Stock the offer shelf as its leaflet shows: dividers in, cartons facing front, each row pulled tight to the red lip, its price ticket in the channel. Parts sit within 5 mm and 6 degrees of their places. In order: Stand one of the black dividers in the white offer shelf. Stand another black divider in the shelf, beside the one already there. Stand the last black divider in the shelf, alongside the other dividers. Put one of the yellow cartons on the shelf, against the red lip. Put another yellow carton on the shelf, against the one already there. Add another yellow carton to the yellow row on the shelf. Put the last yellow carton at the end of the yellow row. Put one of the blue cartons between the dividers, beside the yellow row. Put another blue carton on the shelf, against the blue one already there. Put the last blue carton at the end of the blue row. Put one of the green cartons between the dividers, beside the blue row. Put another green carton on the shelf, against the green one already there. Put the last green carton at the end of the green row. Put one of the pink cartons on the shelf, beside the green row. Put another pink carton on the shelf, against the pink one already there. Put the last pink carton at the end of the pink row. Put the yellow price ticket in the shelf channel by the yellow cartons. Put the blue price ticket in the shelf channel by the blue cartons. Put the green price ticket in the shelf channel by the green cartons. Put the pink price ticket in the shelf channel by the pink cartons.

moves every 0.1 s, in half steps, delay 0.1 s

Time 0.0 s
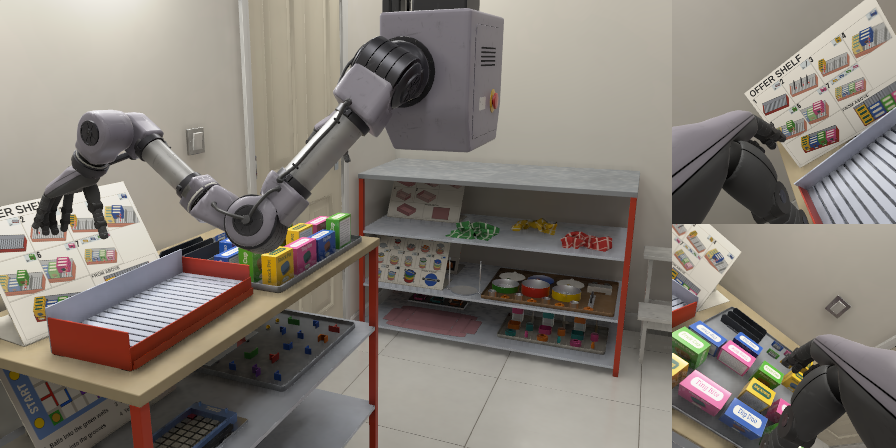C514 R494564688500600500410500544096t515488623i526605624m505606625r484606622l460602603e585550704 L374577548500600500590500456096t515512623i526395624m505394625r484394622l460398603e463568517

hold
R500496500 L500496500
R500486500e500486500 L500486500e500486500
R500472500e500472500 L500472500e500472500
R500460500e500460500 L500460500e500460500
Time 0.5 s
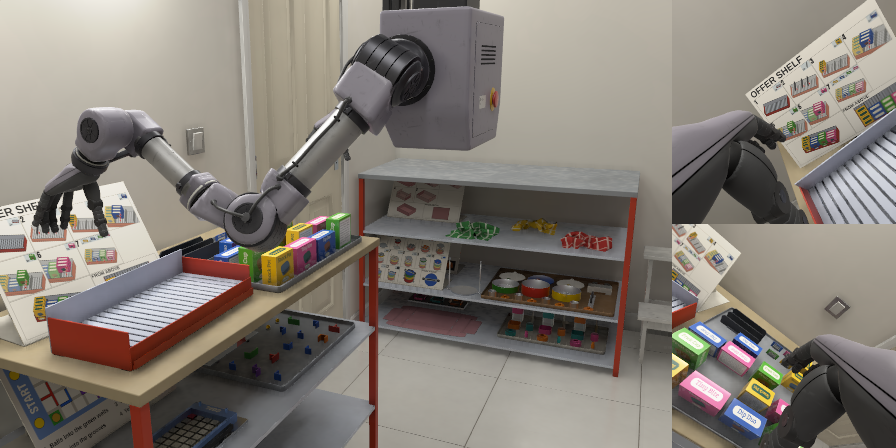C514 R494562688500600500410500544096t515488623i526605624m505606625r484606622l460602603e584549705 L374575548500600500590500456096t515512623i526395624m505394625r484394622l460398603e463567517

R500450500e496456503 L500452500e498456500
R500450500e496454503 L500450500e496454501
R500456500e498458500 L498454500e498456500
R500462500e500460500 L500460500e500460500
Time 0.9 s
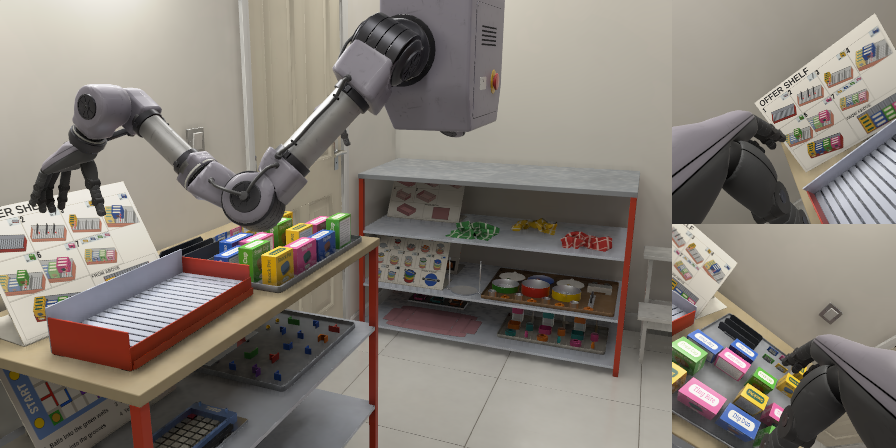C514 R494550688500600500410500544096t515488623i526605624m505606625r484606622l460602603e584537705 L374564548500600500590500456096t515512623i526395624m505394625r484394622l460398603e463556517

R500460500e500460500 L500460500e500460500
R500458500e500458500 L500458500e500458500
R500460500e500460500 L500460500e500458500
R500458500e500458500 L500458500e500458500
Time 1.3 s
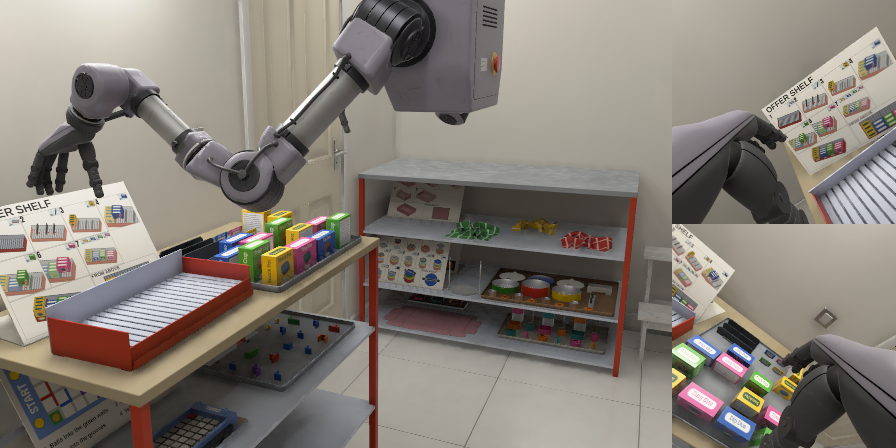C514 R494542688500600500410500544096t515488623i526605624m505606625r484606622l460602603e584528705 L374555548500600500590500456096t515512623i526395624m505394625r484394622l460398603e463547517

R500458500e500458500 L500458500e500458500
R500458500e500458500 L500460500e500458500
R500460500e500460500 L500460500e502460500
R500462500e502460500 L500462500e502460500
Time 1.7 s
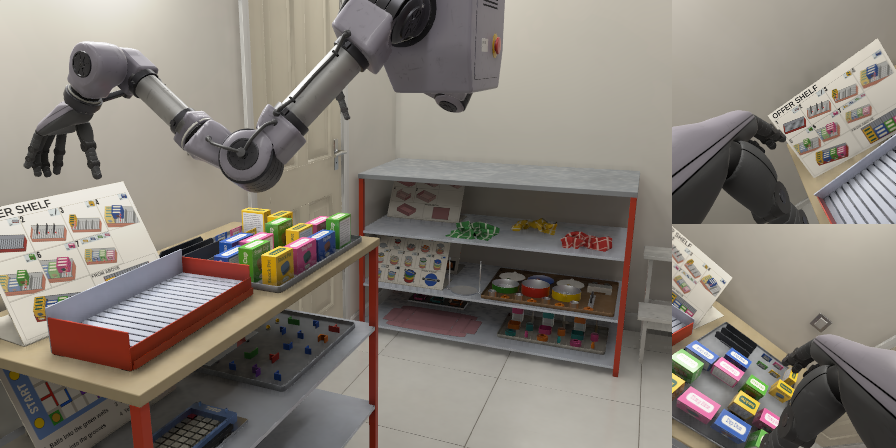C514 R494533688500600500410500544096t515488623i526605624m505606625r484606622l460602603e584520705 L374546548500600500590500456096t515512623i526395624m505394625r484394622l460398603e463538517

R500472500e505464497 L500470500e504464499
R500486500e505478497 L500486500e504478501
hold
hold
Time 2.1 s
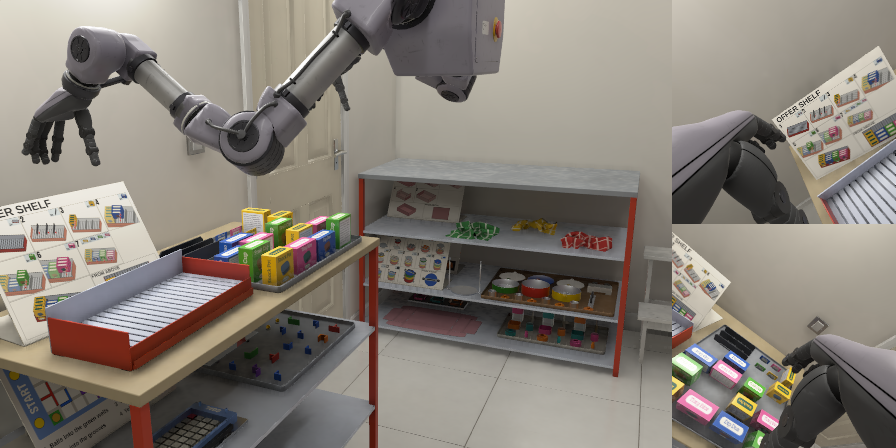C514 R494529688500600500410500544096t515488623i526605624m505606625r484606622l460602603e585515704 L374543548500600500590500456096t515512623i526395624m505394625r484394622l460398603e463533517

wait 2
R500498500
hold
Rr501490501l500498501
Rr504458494l505476507
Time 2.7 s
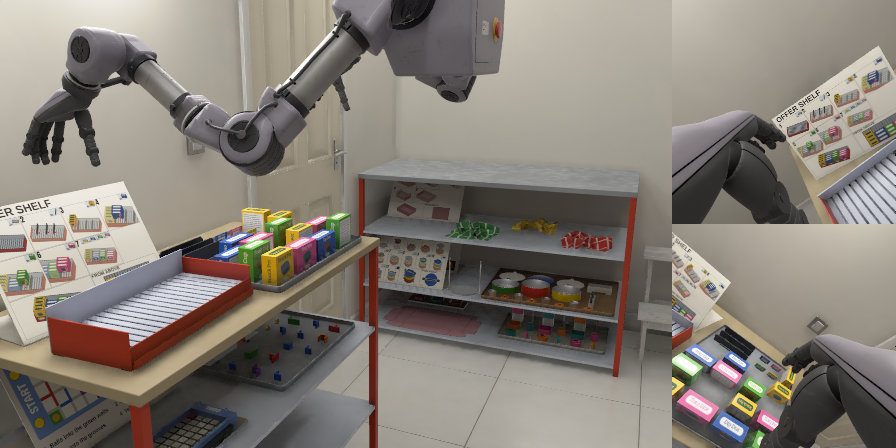C514 R494529688500600500410500544096t515488623i526605624m505606625r484604622l460602603e585515704 L374542548500600500590500456096t515512623i526395624m505394625r484394622l460398603e463533517

Rr505437467l511447495
Rr504448447l512439467
Rr501477457l507461453
Rr500496478l502489465
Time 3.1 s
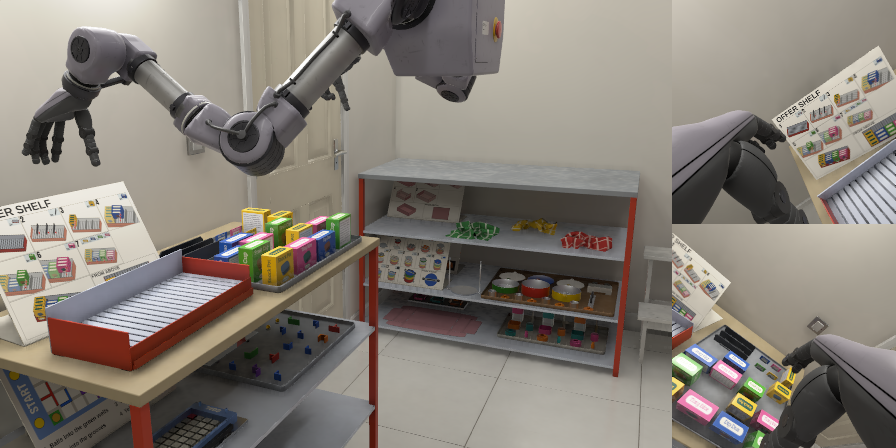C514 R494529688500600500410500544096t515488623i526605624m505606625r489540581l473540587e585515704 L374542548500600500590500456096t515512623i526395624m505394625r484394622l460398603e463533517

Rr500499493l499502485
Rr500500495l500501494
R496508503490506500500t500503501i500497501m500496500 L515506503
R489522506476514503500t500507501i499493501m500493500r500501498 L536516505
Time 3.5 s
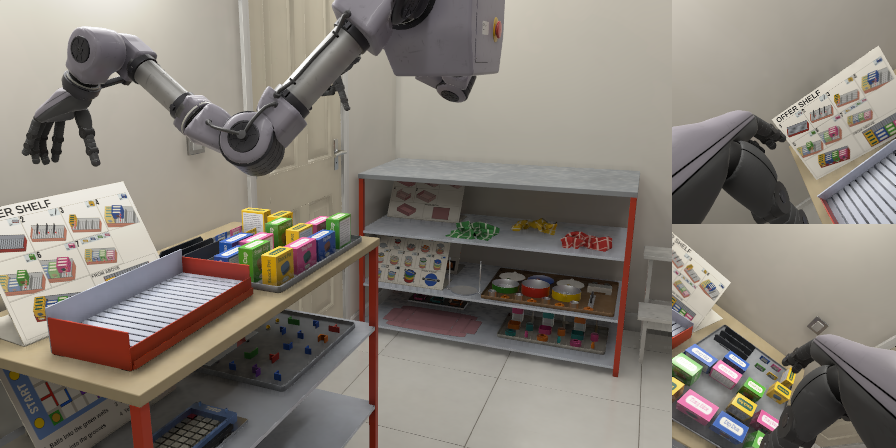C514 R493529688500600498411501546096t515488623i526605625m505606625r489540567l473538560e585515704 L375543548500600500590500456096t515512623i526395624m505394625r484394622l460398603e464534516

R484538512462524504500t500510501i499490501m500490500 L563530507
R479546515452532506500t500511501i499490500m500489500 L582540510
R475554517442542506500t500510500i499490500m500489500 L597548513
R473560518434548508500t500511500i499490500m500489500 L601550514
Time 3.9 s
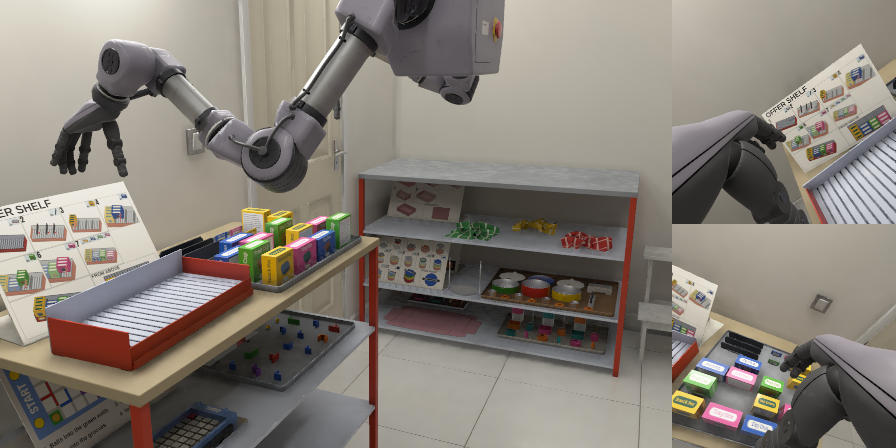C514 R489538690493593465423517562076t515501625i525592626m505592625r489540566l473538560e587517702 L391550550500600500590500456096t515512623i526395624m505394625r484394622l460398603e477542511

R472564520433554510500t500511500i499489500m500489500 L601548514
R474564522433558510500t500511500i499490500m500489500 L603550513
R475562519433560510500t500511500i499490500m500489500 L601550514
R477562519435560510500t500510500i499490500m500489500 L599548512
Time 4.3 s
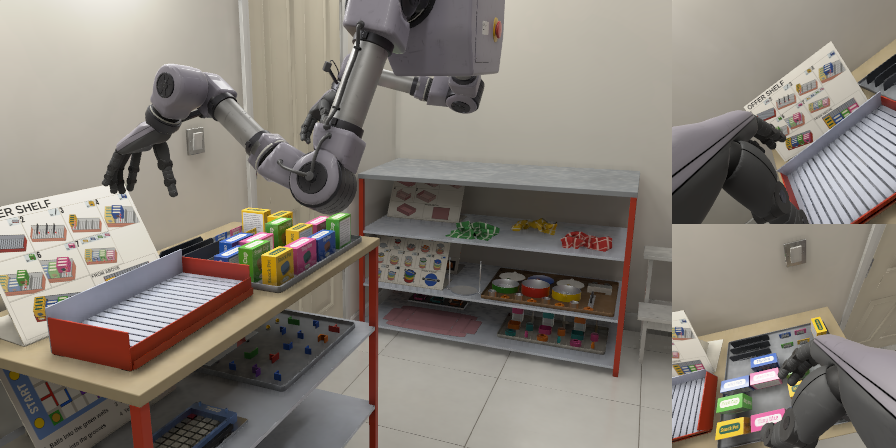C514 R482551693466565432449548572049t515514625i523579626m505579625r489540566l473538560e590524696 L413561553499600500590501456096t515512623i526395624m505394625r484394622l460398603e498551510

R479562517435560510500t500509500i499489500m500489500 L599548512
R483562516435560510500t500509500i499489500m500489500 L599548512
R484560513435560510500t500510500i499491500m500489500 L584540511
R484558512435562510500t500510500i499493500m500495500 L563530509
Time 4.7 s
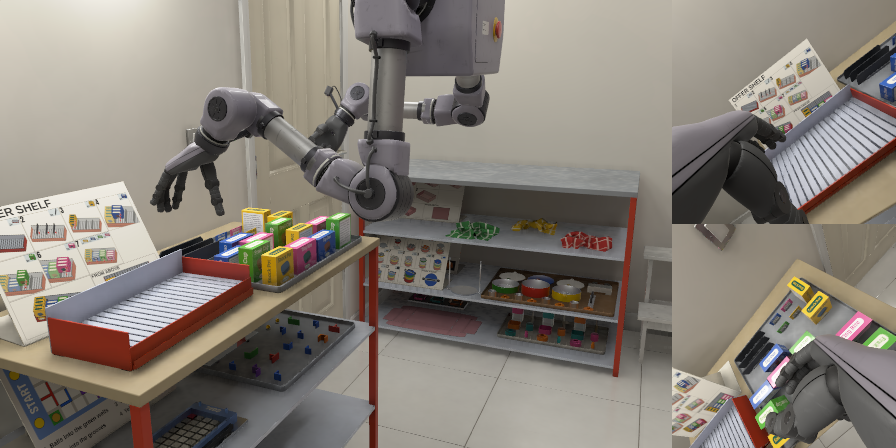C514 R477562696432527432475579556025t515525625i522566626m505565626r489540566l473538560e592533687 L433570556500600500590500456096t515512623i526395624m505394625r484394622l460398603e523555518

R485556507434560508500t500504500m500496500 L536518505
R486556503432560508500t500504500 L515508503
R485550499433558510500t500505499i500496499m500496499r500500499l500500499
R487548497433558512500t500502500i500499500m500499500r500500499l500500499 L500500500
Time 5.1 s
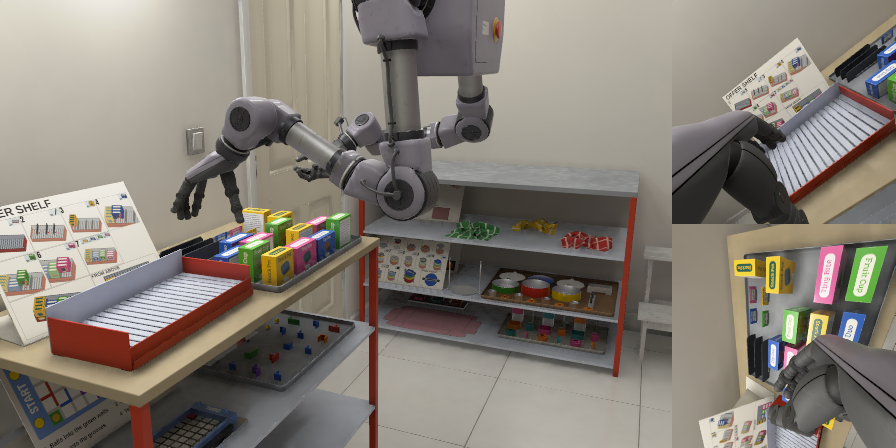C514 R473571698409498458487596525015t515531625i522562626m505561626r489540566l473538560e592540678 L438573557500600500590500456096t515512623i526395624m505394625r484394622l460398603e530555522

R487546495431558512500t500501500r500499500l500500499
R486540491430556515500i500501500r500500501l500500501
R481534490430554515500l500500501
R481530490428552517500
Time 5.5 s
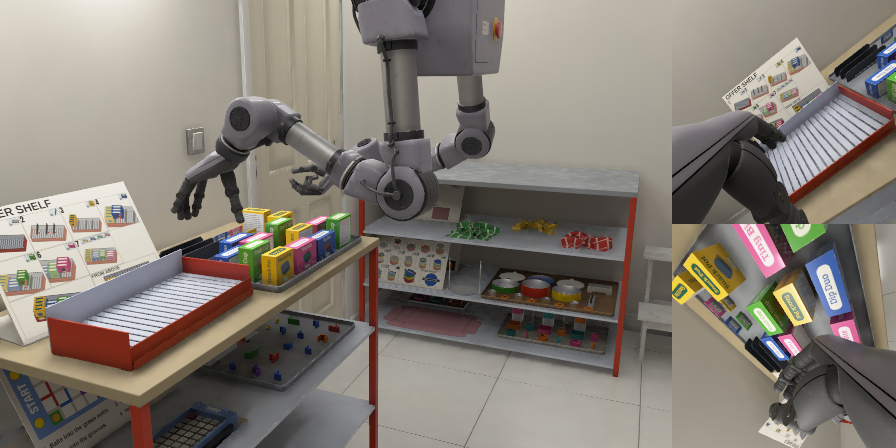C514 R470580699402479505478596480013t515533625i522561626m505560625r489540566l473537559e590548663 L438573557500600500590500456096t515512623i526395624m505394625r484394622l460398603e530555522

R480524492428552519500
R478520492426552519500
R476516495427550521500
R477512499429548523500
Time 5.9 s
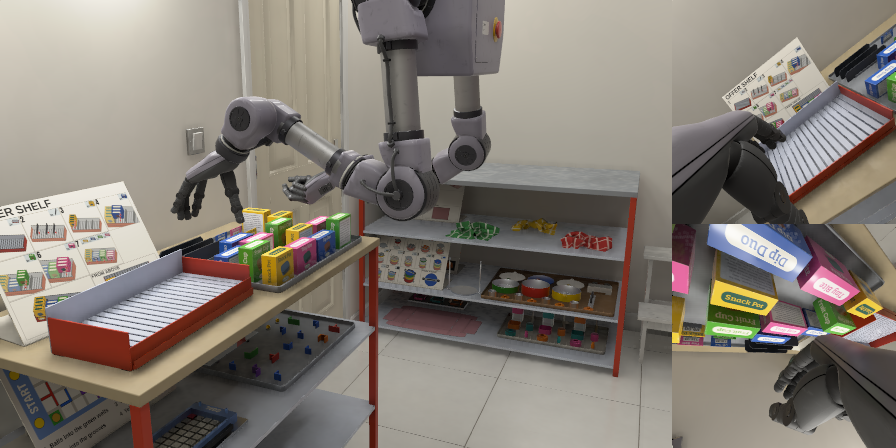C514 R466585699417483552452570446013t515533625i522561625m505560625r489540567l473538560e583554648 L438573557500600500590500456096t515512623i526395624m505394625r484394622l460398603e530555522

R478512503429548523500
R479512508429550523500
R494522522438556515500
R518534539451560500500
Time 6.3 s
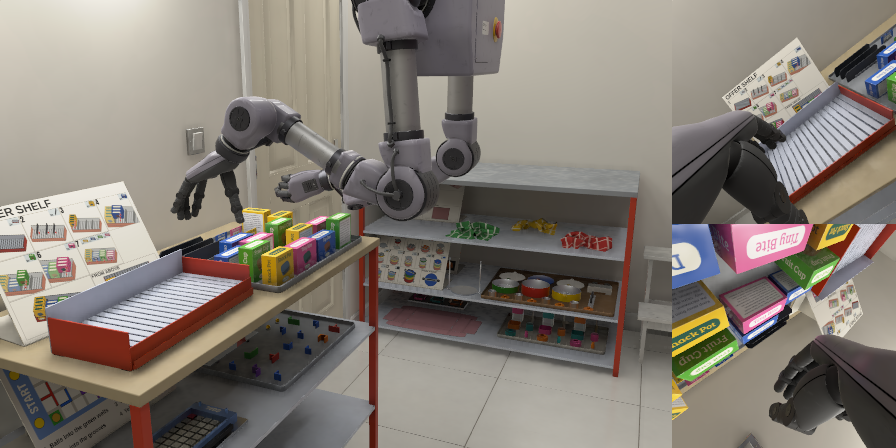C514 R462589702443508582423529443013t515533625i522561625m505560625r489540567l473538560e574556637 L438573557500600500590500456096t515512623i526395624m505394625r484394622l460398603e530555522

R525538540451560498500
R513536524444556507500
R495530505436554517500
R484526499431552523500
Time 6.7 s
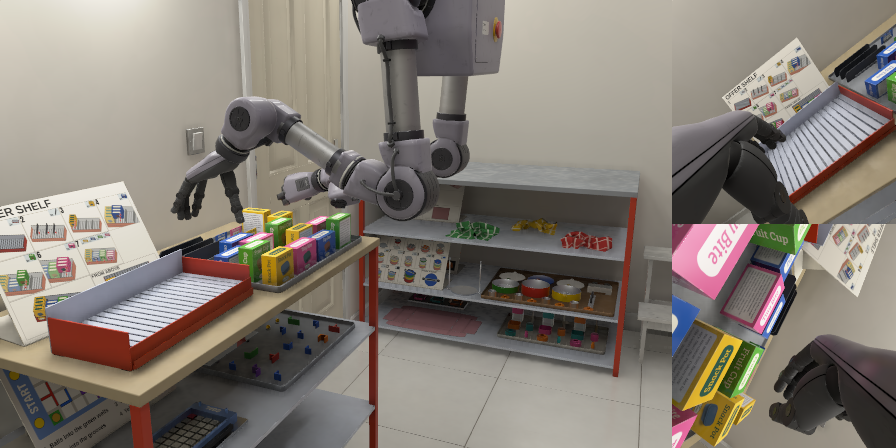C514 R467599708482547586403505477013t515533625i522561625m505560625r489540567l473538560e564556631 L438573557500600500590500456096t515512623i526395624m505394625r484394622l460398603e530555522

R475522499428550527500
R471520500428550525500
R471518500427550523500
R472516502428550519500
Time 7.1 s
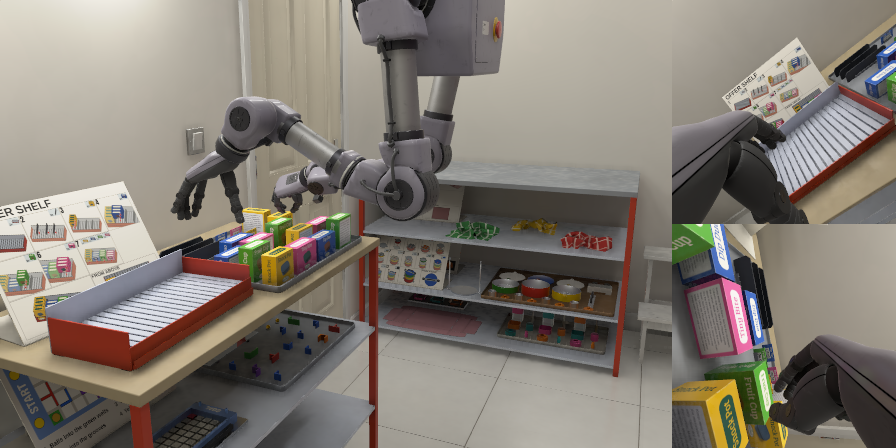C514 R463605707496580559402486512013t515533625i522561625m505560625r489540567l473538560e556555633 L438573557500600500590500456096t515512623i526395624m505394625r484394622l460398603e530555522

R479514506433546514500
R484508510440540508500
R490504512448536505500
R492498512458530503500
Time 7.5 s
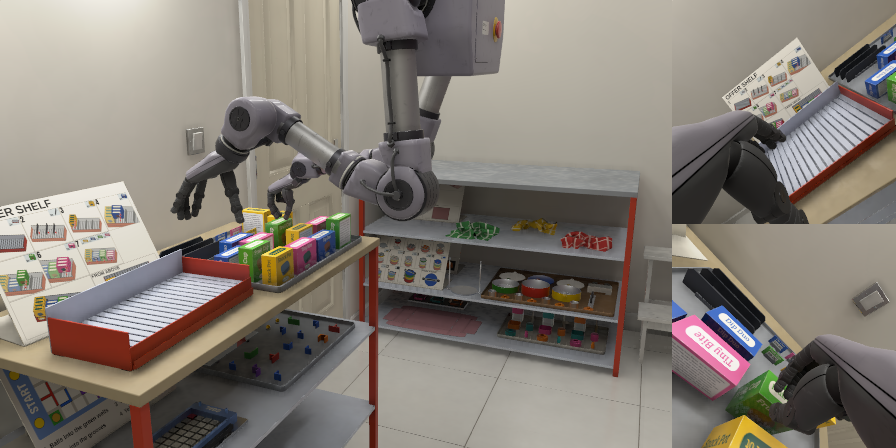C514 R458609706500599516413492548013t515533625i522561625m505560625r489540567l473538560e546553641 L438573557500600500590500456096t515512623i526395624m505394625r484394622l460398603e530555522

R498498509474518501500
hold
R500498500498502500500
hold
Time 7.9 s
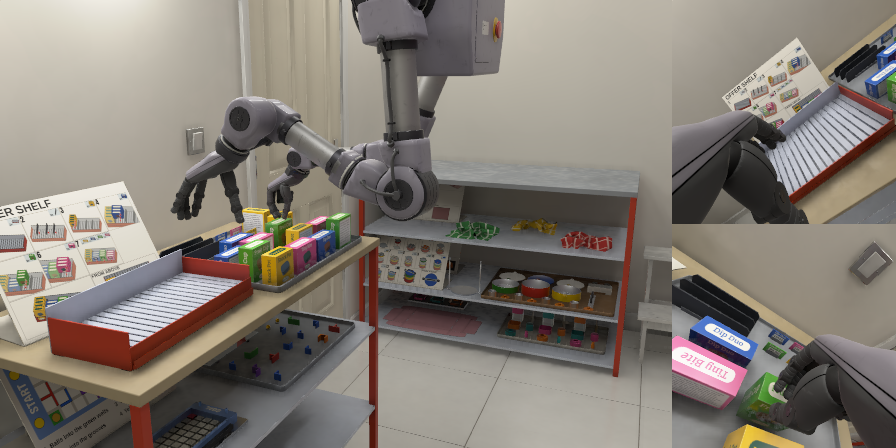C514 R458608707500600500419500559013t515533625i522561625m505560625r489540567l473538560e543551646 L438573557500600500590500456096t515512623i526395624m505394625r484394622l460398603e529555522

hold
B504502504
B515508513
R496500501 B530515525
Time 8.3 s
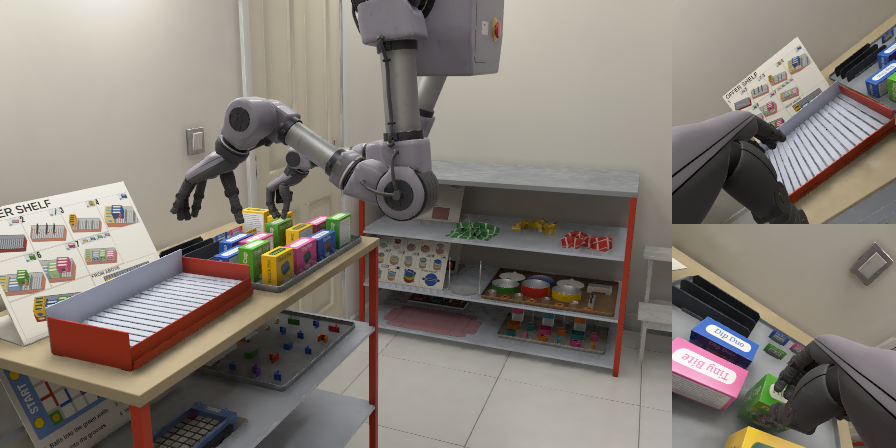C514 R454608706500600500418500558013t515533625i522561625m505560625r489540567l473538560e539551646 L436573555500600500590500457096t515512623i526395624m505394625r484394622l460398603e528555521

B541521534
B547524540
B548525541
B542522536
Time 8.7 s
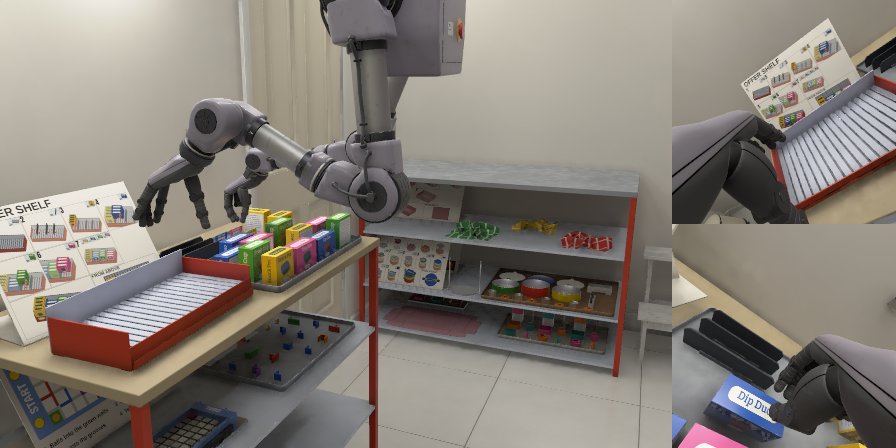C514 R423608695500600500413500549013t515533625i522561625m505560625r489540567l473538560e519551644 L420573543500600500594500466096t515512623i526395624m505394625r484394622l460398603e517555519

B530515526
B516508514
hold
hold
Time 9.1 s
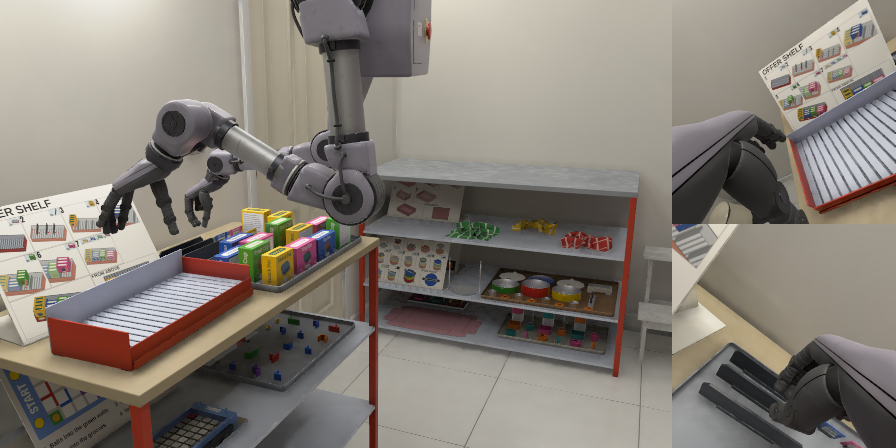C514 R402608685500600500410500544013t515533625i522561625m505560625r489540567l473538560e497551641 L409573534500600500596500472096t515512623i526395624m505394625r484394622l460398603e506555516

hold
hold
hold
hold
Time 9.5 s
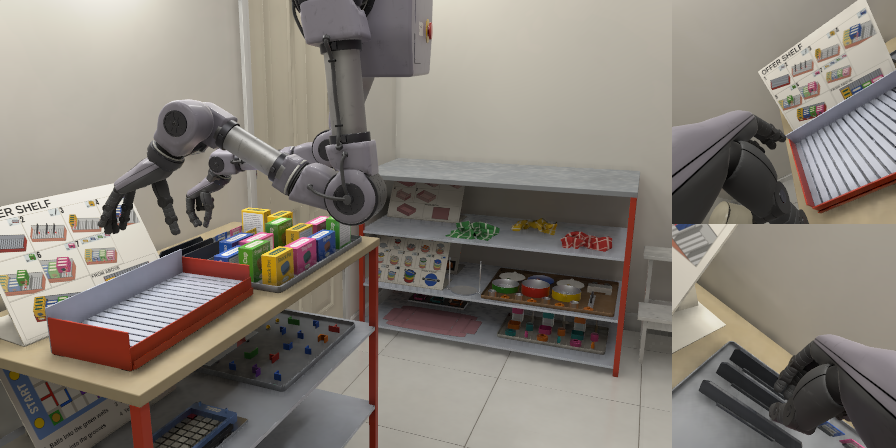C514 R403608686500600500410500544013t515533625i522561625m505560625r489540567l473538560e498551641 L410573534500600500596500472096t515512623i526395624m505394625r484394622l460398603e507555516

R502520500
R502544500
R504560499
R502564502
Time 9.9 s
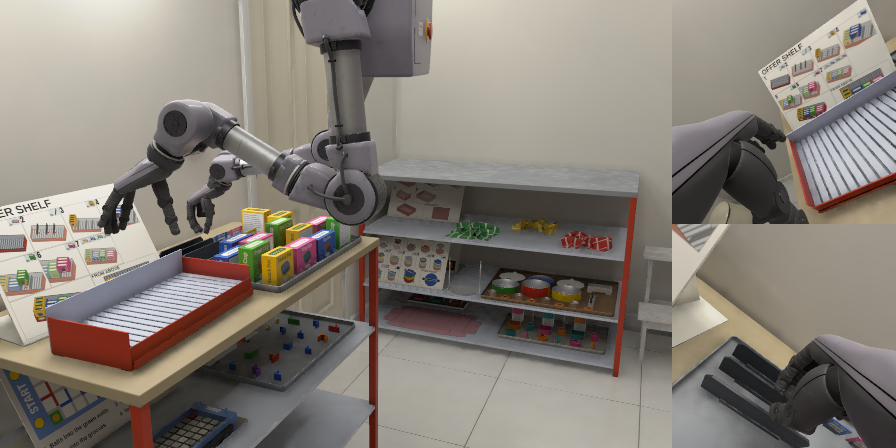C514 R404614686500600500410500544013t515533625i522561625m505560625r489540567l473538560e497551641 L410573534500600500596500472096t515512623i526395624m505394625r484394622l460398603e506555516

R502562502
R502550500t500503500i500498500m500498500
R500528500t500506500i500495500m500495500
R500512500m500495500
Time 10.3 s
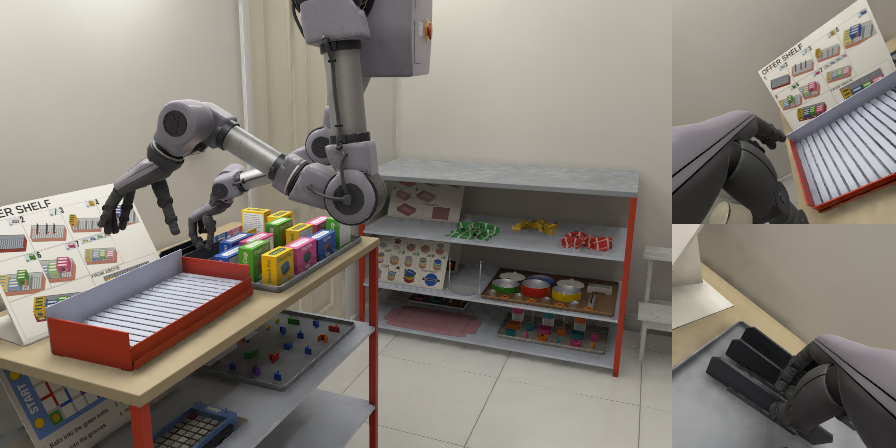C514 R404626686500600500410500544010t515534625i522560625m505560626r489540567l473538560e494549642 L410573534500600500596500472096t515512623i526395624m505394625r484394622l460398603e506555516

R500504500t500506500i499494500m500494500
R500504500t500505500i499494500m500494500
Rt500502499i500497499m500499499
Rt501508497i500497498m500497498r500500498l500500499
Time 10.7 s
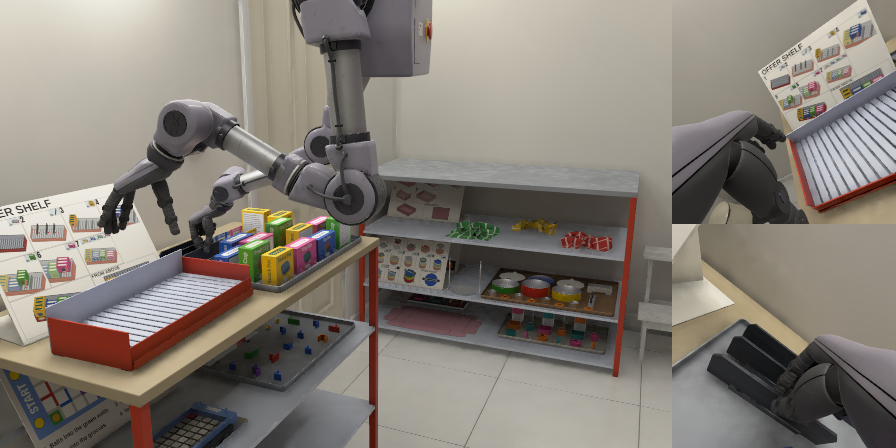C514 R404627686500600500410500544001t515538625i521554626m505554626r489540567l473538560e493549642 L410573534500600500596500472096t515512623i526395624m505394625r484394622l460398603e506555516

Rt502515494i500495497m500495496r500500497l500500497
Rt502519493i499493497m500492496
Rt502517493r500500497
R500494500i499492497r500500497l500500498
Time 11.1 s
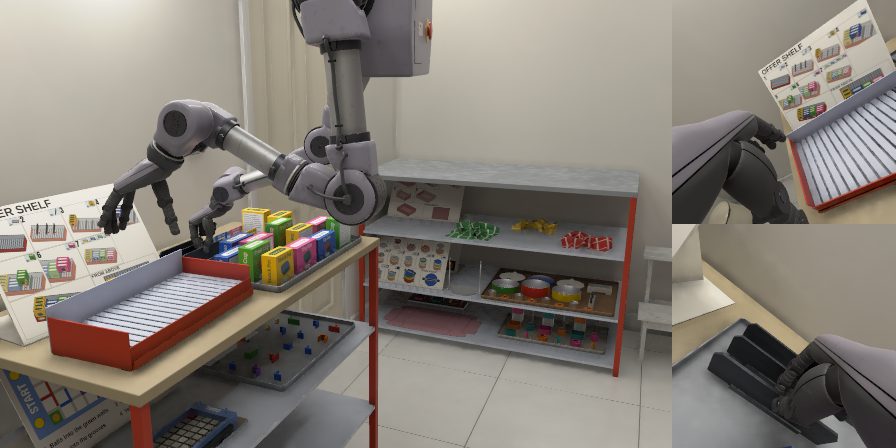C514 R404627686500600500410500544000t515540624i521554625m505554625r489540563l473538557e493549642 L410573534500600500596500472096t515512623i526395624m505394625r484394622l460398603e506555516

R500488500l500500498
R500480500t502516494r500500497l500500498
R500472500l500500498
R497460496502492500500
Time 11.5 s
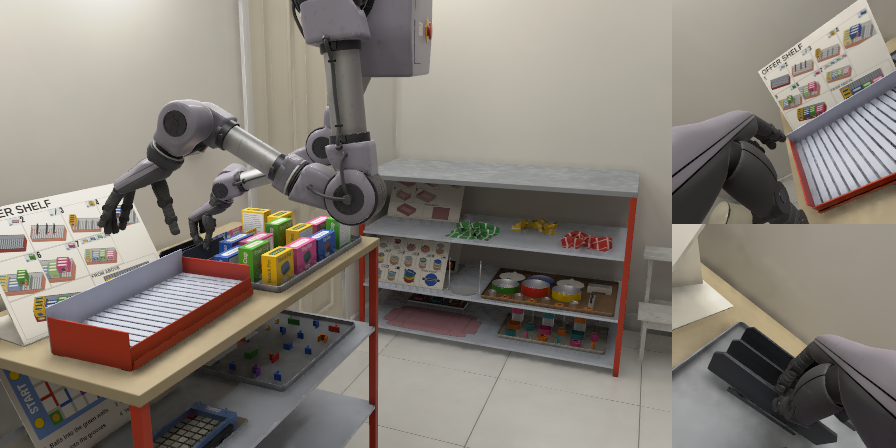C514 R404624686500600500410500544000t515540624i521555625m505554625r489540560l473538555e494549642 L410573534500600500596500472096t515512623i526395624m505394625r484394622l460398603e506555516

R492448489502482502500i499491497m500492496r500501497l500501498
R487426484500470502500
R486408481500462502500
R483398479501456504500i499491496r500501499l500501498
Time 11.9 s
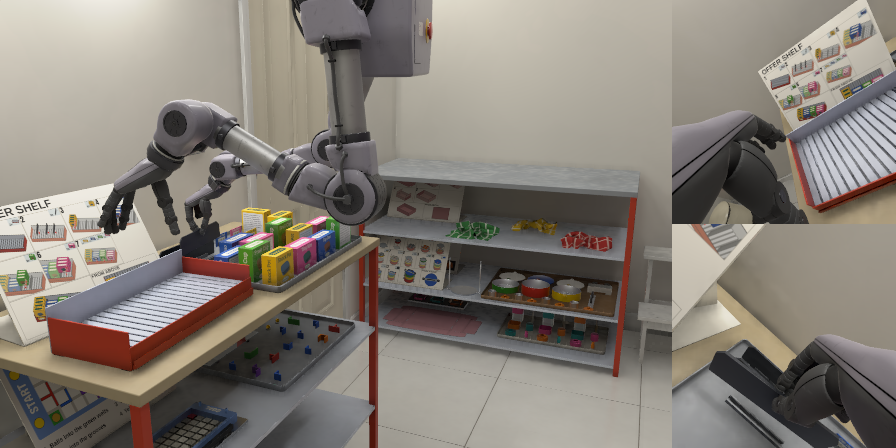C514 R402611683498600501404498529000t515540624i521555626m505554625r488541557l473538553e497551641 L410573534500600500596500472096t515512623i526395624m505394625r484394622l460398603e506555516

R483396477499456504500
R483396479498456502500
R483394479498456502500
R483396479498458502500
